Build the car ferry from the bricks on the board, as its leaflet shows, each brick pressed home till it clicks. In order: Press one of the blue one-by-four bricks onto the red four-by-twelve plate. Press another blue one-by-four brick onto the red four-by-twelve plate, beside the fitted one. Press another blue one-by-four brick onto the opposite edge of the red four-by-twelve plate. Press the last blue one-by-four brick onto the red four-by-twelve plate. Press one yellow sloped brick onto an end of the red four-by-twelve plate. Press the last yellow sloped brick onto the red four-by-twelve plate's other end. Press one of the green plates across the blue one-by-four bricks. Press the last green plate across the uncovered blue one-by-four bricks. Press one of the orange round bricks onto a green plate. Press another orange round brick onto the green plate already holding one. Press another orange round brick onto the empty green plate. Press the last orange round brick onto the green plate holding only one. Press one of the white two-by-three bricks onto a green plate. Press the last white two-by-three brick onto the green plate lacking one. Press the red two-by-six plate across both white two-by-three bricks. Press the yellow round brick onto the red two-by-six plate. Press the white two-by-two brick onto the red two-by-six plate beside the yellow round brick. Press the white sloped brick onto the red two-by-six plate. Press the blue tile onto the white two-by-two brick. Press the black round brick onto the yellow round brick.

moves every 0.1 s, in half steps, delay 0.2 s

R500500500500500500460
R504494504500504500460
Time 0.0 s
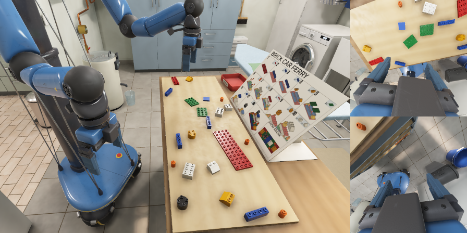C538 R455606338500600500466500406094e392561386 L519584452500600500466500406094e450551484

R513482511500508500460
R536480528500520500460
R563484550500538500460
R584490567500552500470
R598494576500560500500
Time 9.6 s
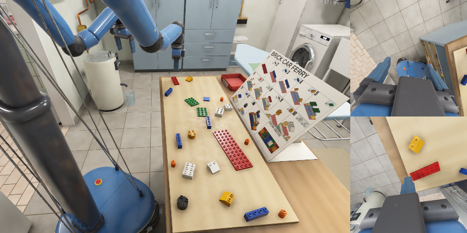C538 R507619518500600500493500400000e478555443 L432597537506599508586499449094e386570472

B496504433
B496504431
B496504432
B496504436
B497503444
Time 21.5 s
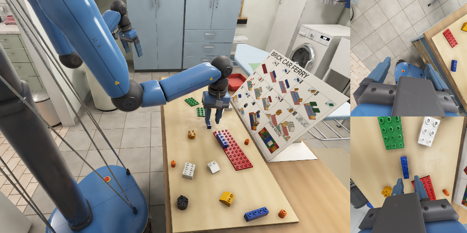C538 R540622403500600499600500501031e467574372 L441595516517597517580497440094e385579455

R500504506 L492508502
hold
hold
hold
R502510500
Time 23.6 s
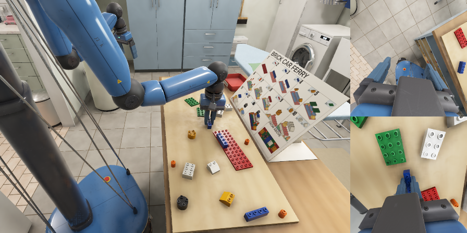C538 R540628406500600500600500498014e467574373 L437597516514598516581498442094e384579454

R528442404500484500500
R533456382500480500500
R538476372498476500500
R536496376498478502500
R531512392498482500500
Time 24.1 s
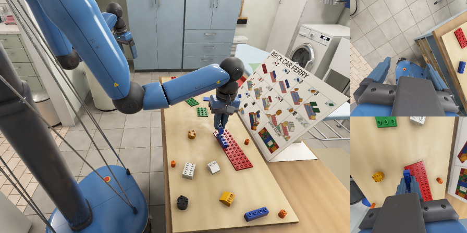C538 R546617383500600501599500512014e469574368 L437597516514598516581498442094e384579454

R522518427498486500500
R512518463498492500500
R505510486
R500502496
hold
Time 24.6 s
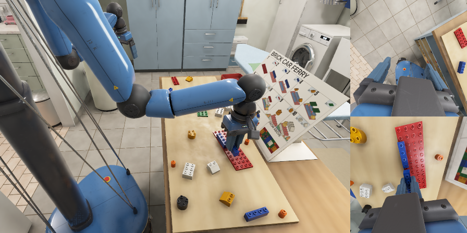C538 R552620362500600500597500525014e473573362 L438597516514598516581498442094e384579454

hold
R500512500
R500526502500502500500
R498524502
R498516504
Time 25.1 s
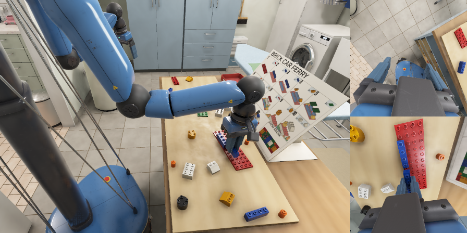C538 R552622362500600500597500524014e473573362 L437597516514598516581498442094e384579454

R498510502
R498506500
R500504500
R500504500
R500504500
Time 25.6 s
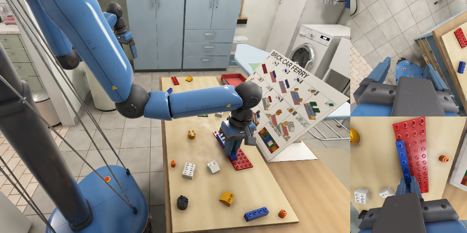C538 R552626362500600500597500524014e472573362 L437597516514598516581498442094e384579454

R500504500
R500508500
R500516500
R500520500
R500520500
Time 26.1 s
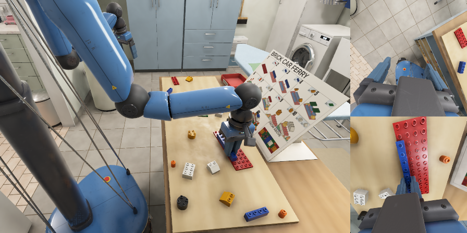C538 R552627362500600500597500524014e472573362 L437597516514598516581498442094e384579454

R500510500
R500504500
R500502500
hold
hold
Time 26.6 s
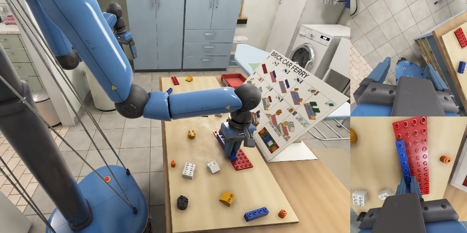C538 R552628362500600500597500524014e472573362 L437597516514598516581498442094e384579454

hold
R498502500500500500517
hold
hold
hold
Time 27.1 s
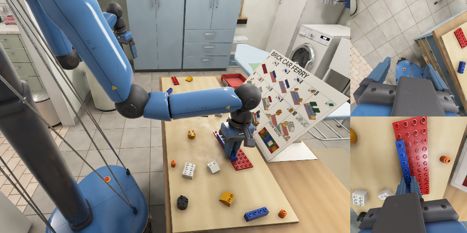C538 R552628362500600500597500524020e472573362 L437597516514598516581498442094e384579454

hold
R500488498
R500476498500502500500
R503466484500514500500
R506460464500530500500
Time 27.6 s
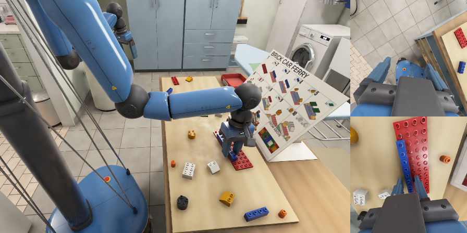C538 R552626362500600500597500524031e472573362 L437597516514598516581498442094e384579454

R507470442500548500500
R509488420500566500500
R512498409500574500500
R512500407500576500500
R510500408500578500500
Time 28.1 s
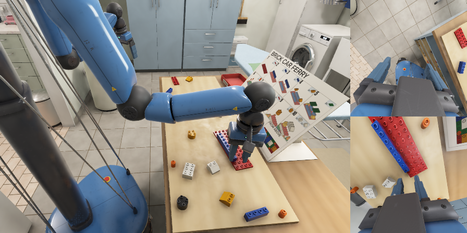C538 R554619344500600500596500473031e476572356 L437597516514598516581498442094e384579454

R510498408500578500500
R510498408498578502500
R512500409498576502500
R511504424500564500500
R505512442500548500500
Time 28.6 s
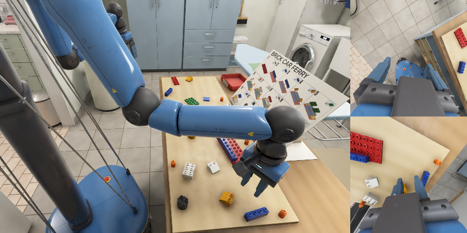C538 R557619321500600500557500418031e481569348 L437597516514598516581498442094e384579454

R504516466498530500500
R501516488
R500510498
R500504500
hold
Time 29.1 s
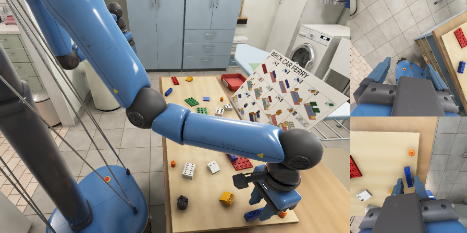C538 R558623310499600500529500404031e485565342 L437597516514598516581498442094e384579454

hold
R498514500500502500500
R498526500
R498526500
R500518500
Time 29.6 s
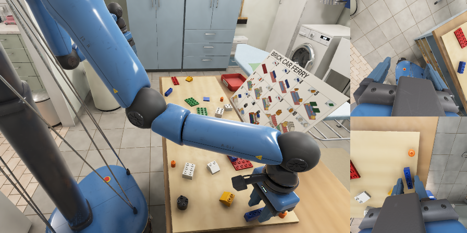C538 R558626310499600500528500404031e485565342 L437597516514598516581498442094e384579454

R500508500
R500502500
hold
hold
R500500500500500498469
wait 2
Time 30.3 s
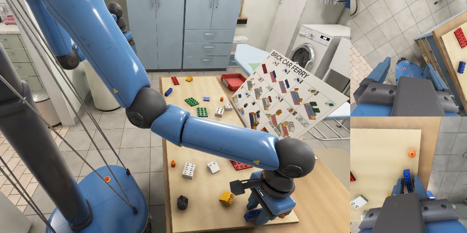C538 R558629310500600500528500404031e485565342 L437597516514598516581498442094e384579454

hold
hold
hold
R500492504500498502500
R499480514500492500500
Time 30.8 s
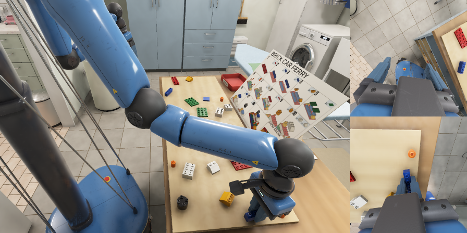C538 R558629310500600500528500404014e484566342 L437597516514598516581498442094e384579454

R502462540500474500500
R501444576500452500500
R502446604500436500500
R501466620500426502500
R502484626500422502500
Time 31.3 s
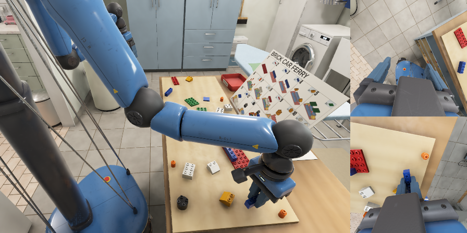C538 R558619322501600500552499415014e482568349 L437597516514598516581498442094e384579454

R504496626502422500500
R505500624502422500500
R503500624502420500500
R503504620502424500500
R501510612500430500500
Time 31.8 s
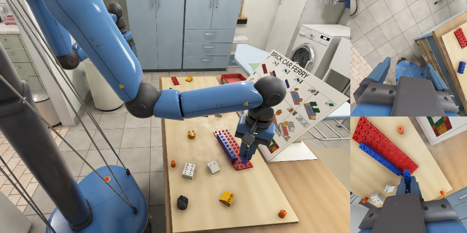C538 R559616354500600499594500466014e480570359 L437597516514598516581498442094e384579454

R501516588500446500500
R503518552502470500500
R503514520502486500500
hold
R500500500
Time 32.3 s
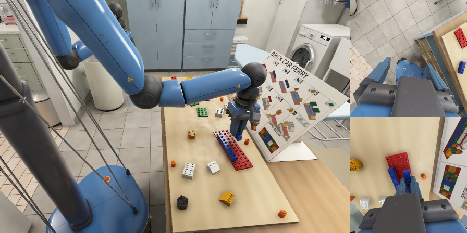C538 R560620380500600499598500522014e482569368 L437597516514598516581498442094e384579454

R498498500
hold
R500506500500502500500
R500518500500504500500
R500522498
